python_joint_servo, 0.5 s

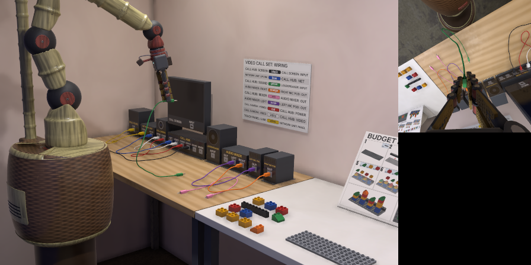R joints 17 -20 26 115 -4 47 15, 430 -133 1156, 18 -11 -98, 49 87 -1, 11. Torso joints 249. Base. Camera -852 -1718 1451, 66 72 -21, 74 -68 0
arm.servo_j([0.291, -0.347, 0.456, 2.010, -0.068, 0.821, 0.266])
arm.gripper.move(0.011)
torso.move(0.249)
base.move(0.000, 0.000, 0.000)

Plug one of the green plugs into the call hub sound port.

arm.servo_j([0.341, -0.292, 0.308, 1.805, 0.098, 1.143, -0.523])
arm.gripper.move(0.000)
